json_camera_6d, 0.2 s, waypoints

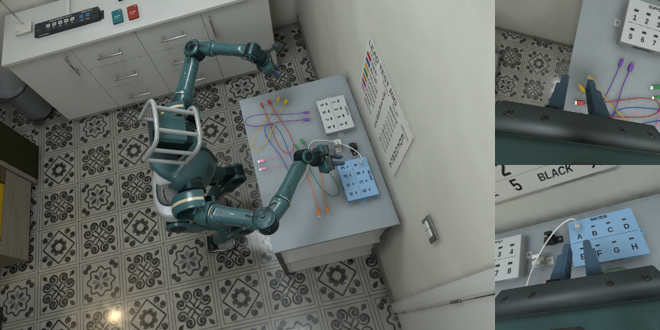R 395 -20 1664, 84 6 54, 20 90 -40, 20. L 140 -435 1838, 57 24 78, 20 89 -42, 29. Base. Camera 1699, -16 -38 -91
{"right": {"position": [0.395, -0.020, 1.664], "rotation": [0.510, -0.442, -0.738, 0.198, 0.895, -0.399], "gripper": 0.020}, "left": {"position": [0.140, -0.435, 1.838], "rotation": [0.797, -0.392, -0.460, 0.195, 0.887, -0.418], "gripper": 0.029}, "base": [0.000, 0.000, 0.000]}

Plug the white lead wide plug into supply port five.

{"right": {"position": [0.395, -0.019, 1.663], "rotation": [0.510, -0.441, -0.738, 0.199, 0.896, -0.398], "gripper": 0.020}, "left": {"position": [0.140, -0.435, 1.837], "rotation": [0.797, -0.392, -0.460, 0.195, 0.887, -0.417], "gripper": 0.029}, "base": [0.001, -0.017, 0.000]}
